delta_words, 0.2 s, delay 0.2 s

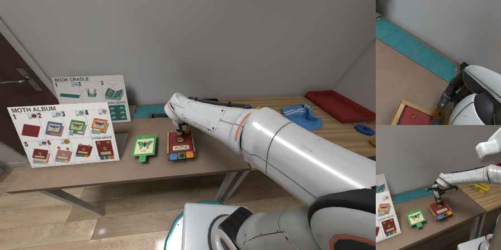R -41 512 480, -1 100 1, 7 -1 100, 8, tips 24 46 154, 25 87 155, 9 64 89, -14 61 80, -31 59 72. Base. Camera 594, 0 70 71, 100 0 0

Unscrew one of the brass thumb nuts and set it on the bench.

R right 86 away 27 cw 16 close 8t502508497i501493497m500500500r499500500l501500500 B500500500
